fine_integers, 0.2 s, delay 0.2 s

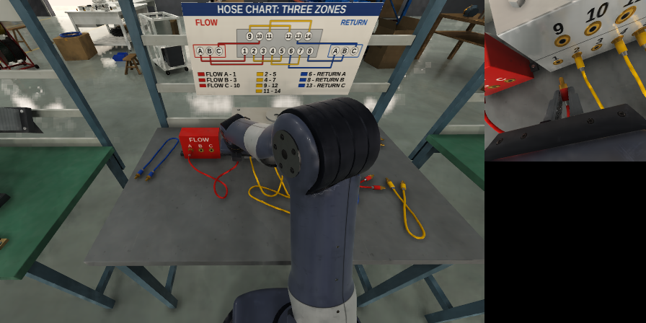R 580 166 77, 46 -3 -89, -6 -100 0, 15. Base. Head 0 44. Camera 23 153 585, 72 0 -69, 0 -100 0
57958,16619,7698,30389,-969,7345,1494,0,0,0,-19,7616

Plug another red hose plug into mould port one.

59903,16036,5683,30383,-228,7621,0,13,4,0,-37,7625
